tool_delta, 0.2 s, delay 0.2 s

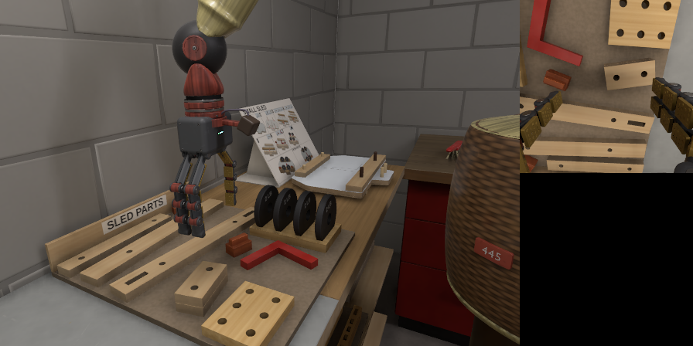R -90 245 546, 0 100 0, -40 0 -92, 120. Base. Camera 390, -1 29 96, 100 3 0

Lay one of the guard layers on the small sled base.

R500551554499500489500
